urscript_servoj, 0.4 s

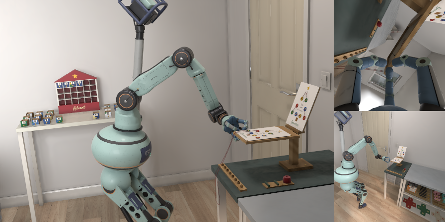R joints -8 41 108 -118 72 160, 597 -119 956, 64 -75 -14, 10 -10 99, 14, tips 0 -15 132, 13 7 133, -13 7 133. Torso joints 248. Base. Camera 901 -1901 1517, -34 91 -24, 94 34 -7
servoj([-0.1439, 0.7201, 1.8933, -2.0637, 1.2570, 2.7945])
rq_move(230)
set_thumb([0.000, -0.015, 0.132])
set_index([0.013, 0.007, 0.133])
set_middle([-0.013, 0.007, 0.133])
set_torso([0.248])
set_base([0.000, 0.000, 0.0000])

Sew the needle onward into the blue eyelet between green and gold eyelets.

servoj([-0.1064, 1.0387, 1.7081, -2.2180, 1.6935, 2.9365])
set_middle([-0.013, 0.008, 0.133])
set_base([0.000, 0.000, 0.0001])
